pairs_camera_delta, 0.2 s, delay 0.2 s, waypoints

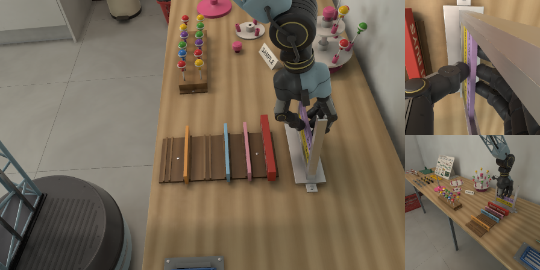R 242 -31 877, 28 63 73, 96 -17 -23, 6, tips 0 -16 175, 30 13 178, 0 14 177, -30 14 178. Camera 762, -10 -65 -75

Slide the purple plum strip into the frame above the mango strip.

position x=-8 y=-17 z=-20 grip=+4 thumb thumb_x=+0 thumb_y=-2 thumb_z=+0 index index_x=+0 index_y=+3 index_z=+0 middle middle_x=+0 middle_y=+2 middle_z=+0 ring ring_x=+0 ring_y=+2 ring_z=+0
